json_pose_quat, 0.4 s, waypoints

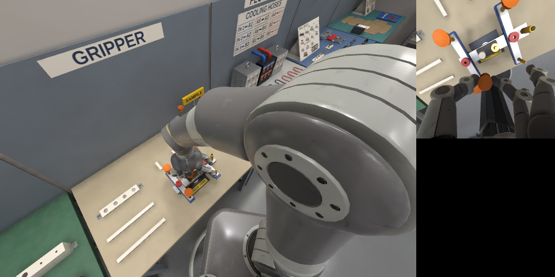R 294 291 1072, 2 -3 -100, 39 -92 3, 21, tips 0 -25 175, 30 94 176, 0 20 177, -30 95 176. Base. Camera 12 169 1725, 59 10 -80, 17 -99 0
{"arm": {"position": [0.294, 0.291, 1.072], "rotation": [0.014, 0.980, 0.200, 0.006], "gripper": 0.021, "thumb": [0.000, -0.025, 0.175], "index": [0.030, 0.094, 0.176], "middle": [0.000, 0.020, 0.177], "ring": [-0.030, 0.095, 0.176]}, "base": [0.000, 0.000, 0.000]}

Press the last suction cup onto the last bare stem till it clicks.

{"arm": {"position": [0.354, 0.205, 1.061], "rotation": [0.019, 0.980, 0.199, 0.006], "gripper": 0.006, "thumb": [0.000, -0.015, 0.172], "middle": [0.000, 0.005, 0.172]}}
